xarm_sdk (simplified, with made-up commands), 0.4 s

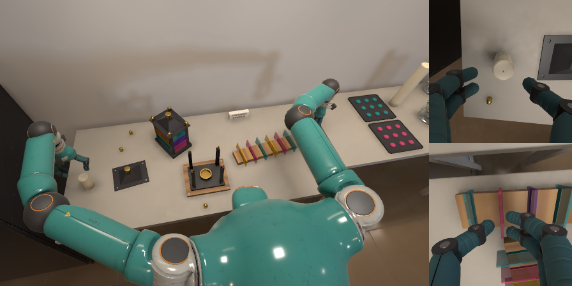R 516 -496 89, 0 0 -100, -100 9 0, 14, tips 0 -17 146, 12 15 147, -12 15 147. L 504 565 134, -1 0 -100, 0 -100 0, 59, tips 0 38 146, 12 -37 147, -12 -37 147. Base. Camera -83 189 953, 57 -19 -80, -27 -96 3
right.set_servo_cartesian([515.8, -495.8, 89.2, -179.8, 0.1, -95.4])
right.set_gripper_position(98)
right.move_thumb(0.0, -16.7, 145.6)
right.move_index(11.5, 14.9, 146.7)
right.move_middle(-11.5, 14.9, 146.7)
left.set_servo_cartesian([504.0, 564.9, 134.2, -179.8, 0.4, -0.2])
left.set_gripper_position(394)
left.move_thumb(0.0, 38.4, 145.6)
left.move_index(11.5, -37.5, 146.9)
left.move_middle(-11.5, -36.9, 146.8)
base.move(0.0, 0.0, 0.0)

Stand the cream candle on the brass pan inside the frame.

right.set_servo_cartesian([515.8, -495.7, 89.7, -179.8, 0.2, -95.4])
right.set_gripper_position(100)
right.move_thumb(0.0, -16.8, 145.7)
right.move_index(11.5, 14.8, 146.6)
right.move_middle(-11.5, 14.8, 146.6)
left.set_servo_cartesian([502.8, 561.8, 127.3, -179.6, 0.3, -0.2])
left.set_gripper_position(363)
left.move_thumb(0.0, 34.4, 145.5)
left.move_index(11.5, -33.5, 146.9)
left.move_middle(-11.5, -32.9, 146.8)
base.move(-0.1, 0.3, 0.0)
